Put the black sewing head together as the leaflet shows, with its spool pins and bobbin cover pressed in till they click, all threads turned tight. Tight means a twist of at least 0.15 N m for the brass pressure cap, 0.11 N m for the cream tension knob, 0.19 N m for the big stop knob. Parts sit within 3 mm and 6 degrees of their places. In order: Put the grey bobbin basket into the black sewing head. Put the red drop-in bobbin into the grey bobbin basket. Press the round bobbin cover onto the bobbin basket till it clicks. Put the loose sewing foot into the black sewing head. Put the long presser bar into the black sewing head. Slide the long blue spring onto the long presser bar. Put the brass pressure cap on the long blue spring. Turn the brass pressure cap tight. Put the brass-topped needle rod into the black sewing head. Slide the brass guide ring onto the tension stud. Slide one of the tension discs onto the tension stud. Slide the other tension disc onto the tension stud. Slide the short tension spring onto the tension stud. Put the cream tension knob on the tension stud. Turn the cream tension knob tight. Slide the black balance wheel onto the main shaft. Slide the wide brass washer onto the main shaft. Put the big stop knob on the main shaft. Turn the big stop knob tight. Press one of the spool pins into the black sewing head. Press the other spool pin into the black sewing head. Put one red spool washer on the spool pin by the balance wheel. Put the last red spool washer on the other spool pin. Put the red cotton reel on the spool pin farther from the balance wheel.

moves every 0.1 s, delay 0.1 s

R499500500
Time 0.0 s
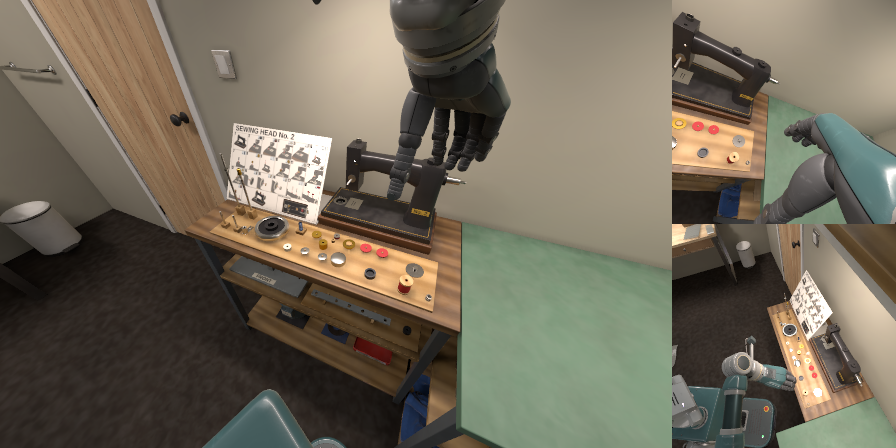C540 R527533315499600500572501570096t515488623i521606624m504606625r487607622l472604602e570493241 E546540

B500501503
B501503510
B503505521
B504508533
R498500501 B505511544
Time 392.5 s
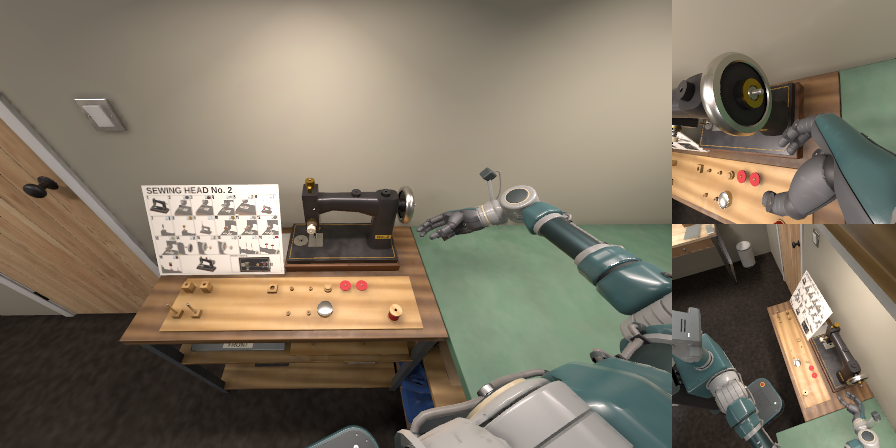C544 R565618360417543464493556583057t515511625i524583626m506582625r491541566l479539560e614575273 E479544

R481506480513488492500m500501500
R479506480513487492500
R476507481513487492500
R474507481512487492500e501503493
R473507481512488492500e501501495
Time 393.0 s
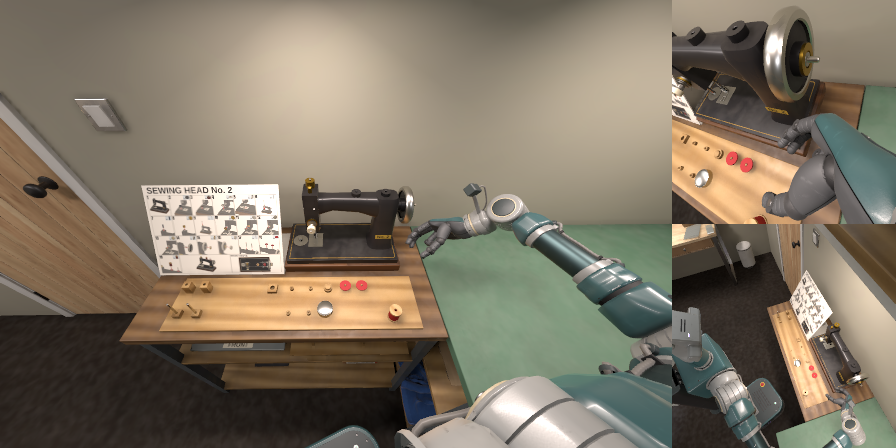C544 R555623350434563459480538591057t515511625i524583626m506583625r491541566l479539560e615579268 E479544

R471508481513488492500e501500496
R468509482513488492500e501499499
R466509483513487491500
R465509483512487491500
R464509484512488492500
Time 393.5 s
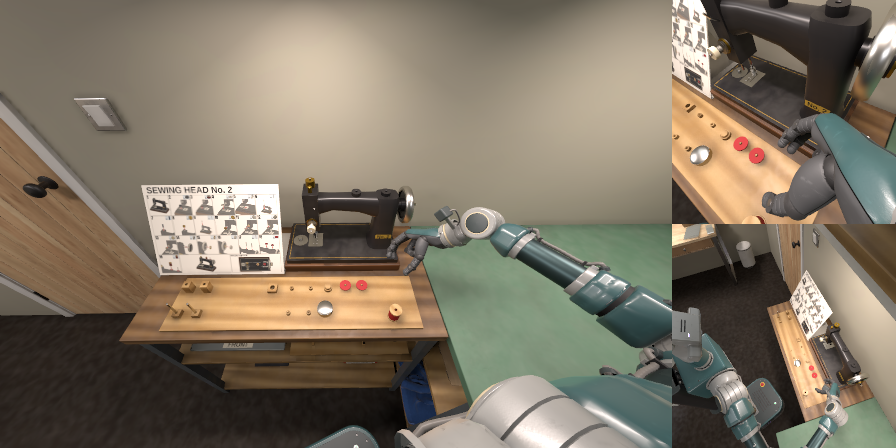C544 R541627342454580463464521591057t515511625i524583626m506583625r491541566l479539560e616576269 E479544

R464509485511489492500
R465509485510489492500e497484520
R466509486510490493500e492511514
R464509487510490493500
R461510486511489493500
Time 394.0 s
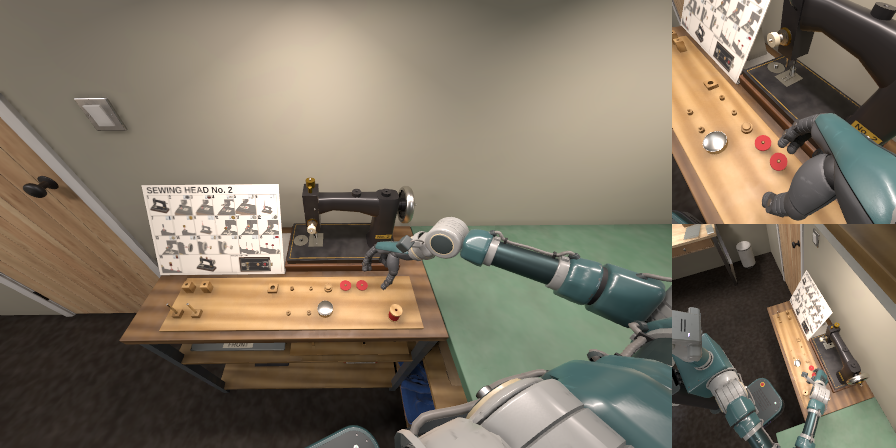C544 R524633335472592471448511585057t515511625i524583626m506583625r491541566l479539560e613577277 E479544

R459511485512488492500
R458513484512487491500
R458514485512487491500
R459516485512488491500
R460519485512489492500
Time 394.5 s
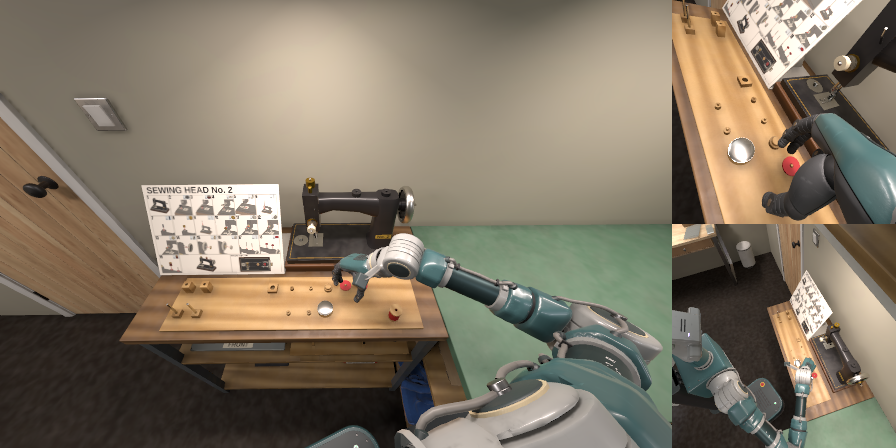C544 R504640329491599486432504573057t515511625i524583626m506583625r491541566l479539560e598601283 E479544

R467522487510490493500
R477524491507493495500
R487518495504496497500
R495509496
hold
